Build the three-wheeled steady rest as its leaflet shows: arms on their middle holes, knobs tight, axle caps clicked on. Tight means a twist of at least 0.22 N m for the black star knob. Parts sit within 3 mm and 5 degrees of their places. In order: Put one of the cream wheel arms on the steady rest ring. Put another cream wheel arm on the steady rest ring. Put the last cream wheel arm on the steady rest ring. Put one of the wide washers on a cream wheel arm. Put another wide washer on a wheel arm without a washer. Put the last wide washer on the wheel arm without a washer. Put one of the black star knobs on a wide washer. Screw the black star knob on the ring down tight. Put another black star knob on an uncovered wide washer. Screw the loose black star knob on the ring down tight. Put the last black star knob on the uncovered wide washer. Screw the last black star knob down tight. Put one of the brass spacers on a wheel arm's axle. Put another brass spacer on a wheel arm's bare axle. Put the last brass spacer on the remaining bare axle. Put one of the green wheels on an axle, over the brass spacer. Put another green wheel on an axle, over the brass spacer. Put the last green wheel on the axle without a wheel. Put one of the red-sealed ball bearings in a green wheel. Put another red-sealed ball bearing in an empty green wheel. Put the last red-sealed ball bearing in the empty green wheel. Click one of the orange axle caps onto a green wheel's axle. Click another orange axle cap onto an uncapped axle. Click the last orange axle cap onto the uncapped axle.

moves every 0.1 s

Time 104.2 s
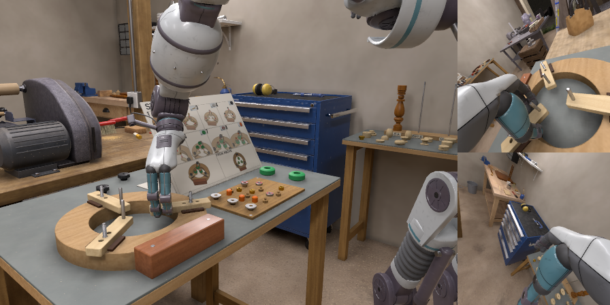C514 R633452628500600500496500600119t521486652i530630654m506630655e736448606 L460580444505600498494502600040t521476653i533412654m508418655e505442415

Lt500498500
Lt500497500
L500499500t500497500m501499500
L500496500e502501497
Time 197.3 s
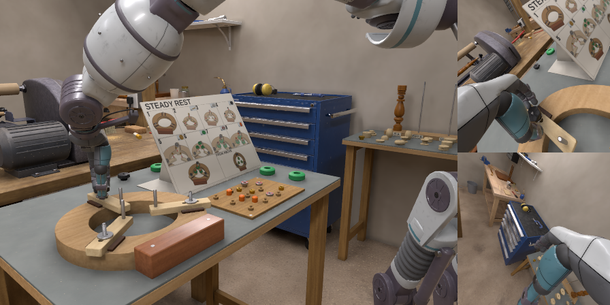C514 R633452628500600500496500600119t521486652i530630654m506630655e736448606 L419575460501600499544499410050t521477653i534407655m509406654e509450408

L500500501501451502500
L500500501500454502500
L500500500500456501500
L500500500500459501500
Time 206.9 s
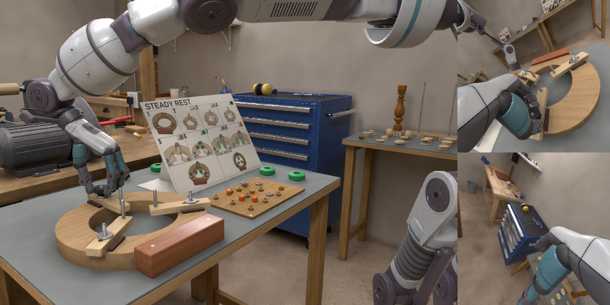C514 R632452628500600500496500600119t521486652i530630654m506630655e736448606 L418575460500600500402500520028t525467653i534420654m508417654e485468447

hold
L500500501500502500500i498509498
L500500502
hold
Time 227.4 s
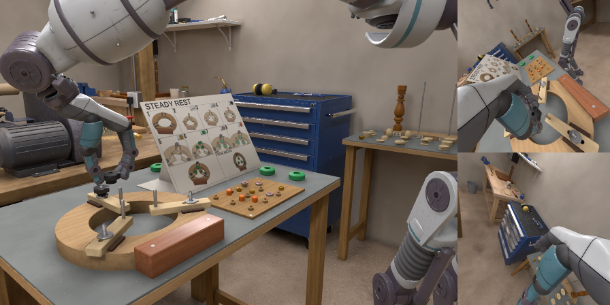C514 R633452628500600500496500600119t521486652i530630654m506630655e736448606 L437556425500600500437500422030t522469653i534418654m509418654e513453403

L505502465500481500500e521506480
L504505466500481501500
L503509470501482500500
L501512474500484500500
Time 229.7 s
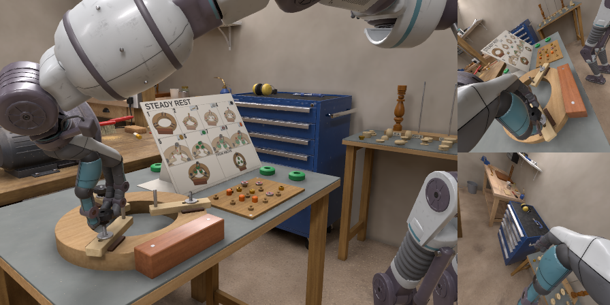C514 R633452628500600500496500600119t521486652i530630654m506630655e736448606 L438569407500600500470500405030t522469653i534418654m509418654e522464394

L501503500
L500503500
L500502500
hold
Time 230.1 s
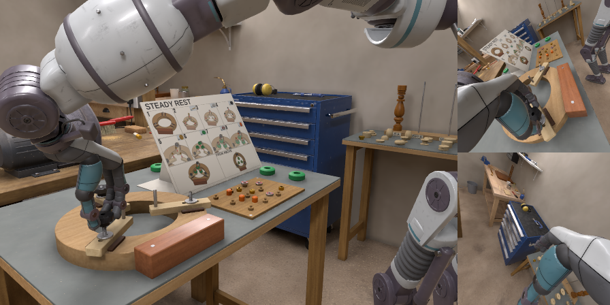C514 R633452628500600500496500600119t521486652i530630654m506630655e736448606 L438570407500600500470500404030t522469653i534418654m509418654e522465394

hold
hold
L500504500
L500508500
L500510500
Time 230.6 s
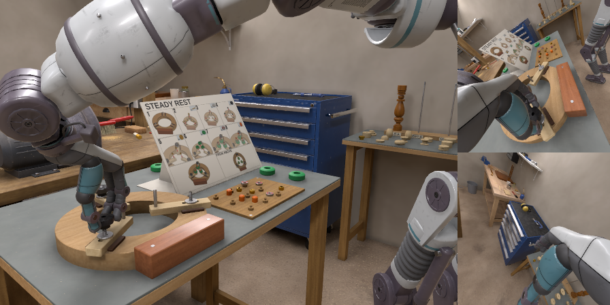C514 R633452628500600500496500600119t521486652i530630654m506630655e736448606 L438572407500600500470500404030t522469653i534418654m509418654e522466395

L500508500
L500505500
L500503500
L500502500
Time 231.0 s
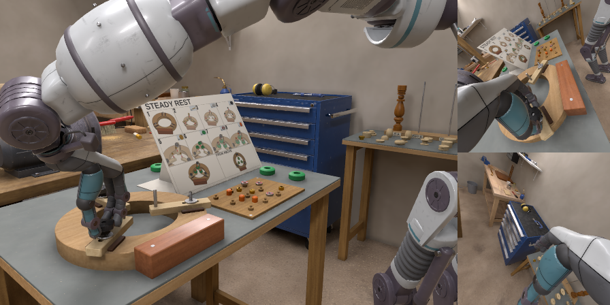C514 R633452628500600500496500600119t521486652i530630654m506630655e736448606 L438574407500600500470500404030t522469653i534418654m509418654e522467395

hold
hold
L500502500500513500500
L500502499500528500500
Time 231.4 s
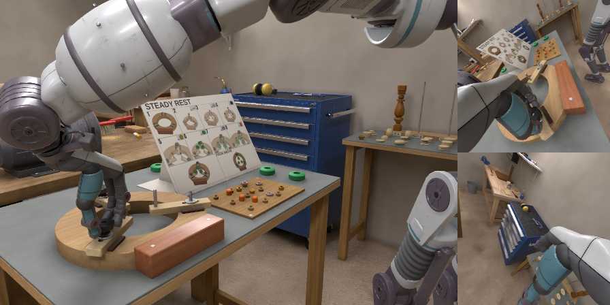C514 R633452628500600500496500600119t521486652i530630654m506630655e736448606 L438574407499600500464500407030t522469653i534419654m509418654e520468396

L499502500500541500500
L499502500499550500500
L499501500499554500500e472497529
L499501500498555499500
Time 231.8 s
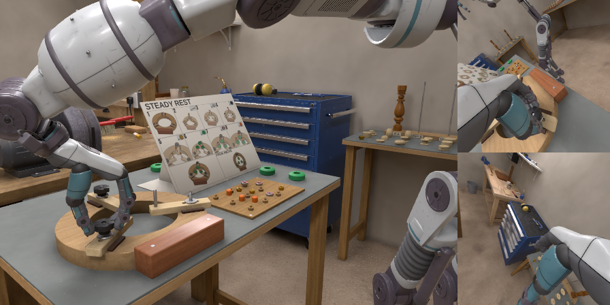C514 R633452628500600500496500600119t521486652i530630654m506630655e736448606 L438574407499600501414500449030t522468653i534418654m509418654e509468407

L499501500498555499500
L500501500498555500500
L500501500499554500500e495470507
L500501500499554500500
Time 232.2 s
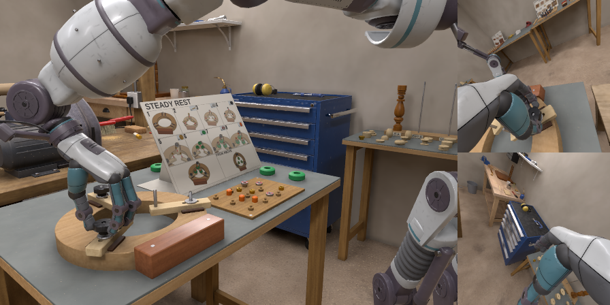C514 R633452628500600500496500600119t521486652i530630654m506630655e736448606 L438574407500600501403499526030t522469653i534418654m509418654e504458413

L500501500499555500500e503467500
L500501500499555500500
L500501500499554501500e511466494
L500501500499554501500
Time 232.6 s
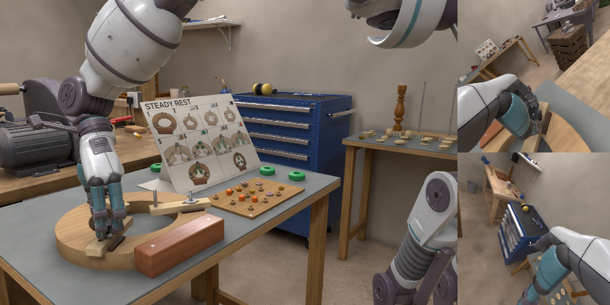C514 R633452628500600500496500600119t521486652i530630654m506630655e736448606 L438574407500600500443500582030t522469653i534418654m509418654e506444412

L500501500500554501500e517469489
L500501500500554500500e519472487
L500501500500554501500e522475486
L500501500500555501500e523478485
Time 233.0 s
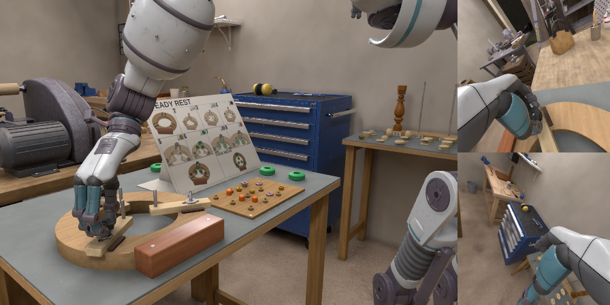C514 R633452628500600500496500600119t521486652i530630654m506630655e736448606 L438574407501600500518500598030t522469653i534419654m509418654e514432408

L500501500500555501500e518476492
L500501500501553501500t501482496i498508498m500509497
L501501500501545500500t500494499i499503499m500503499
L501501500501535500500t500501500i500499500m500499500
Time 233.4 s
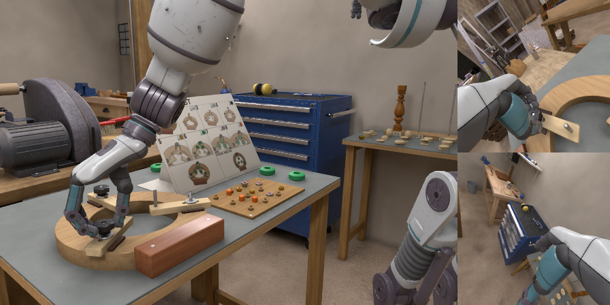C514 R633452628500600500496500600119t521486652i530630654m506630655e736448606 L438574407501600499586500552031t522469653i534418654m509417654e521424403

L501502500501520501500
L501502500501507501500t500501500
Lt500501500i500500499m500500499
Lt500503500i500498500m500498500
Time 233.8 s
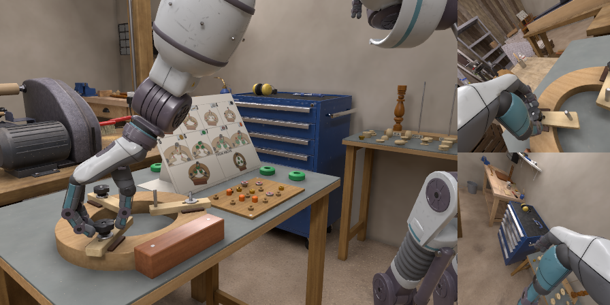C514 R633452628500600500496500600119t521486652i530630654m506630655e736448606 L439575407500600499594500535034t522470653i534416654m509415654e525426399

Lt500506500i500493500m500493500
L500500500501498500500t499507500i499490501m500490501
L500500499500489500500i499492500m500491500
L499500499500477500500i500497500m500497500
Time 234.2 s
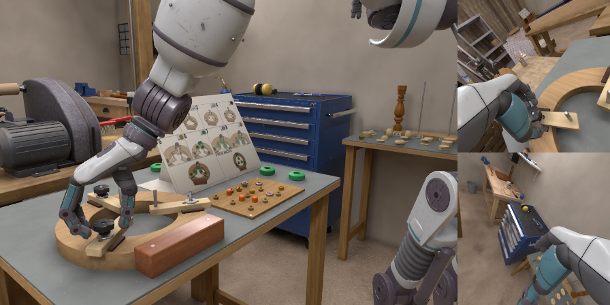C514 R633452628500600500496500600119t521486652i530630654m506630655e736448606 L439575407500600500591500541050t522477653i534407655m509406654e525426400

L498500501500463500500
L498499501500452500500i500501500e469499531
L499500501500447500500
L500500500499446499500e473514523
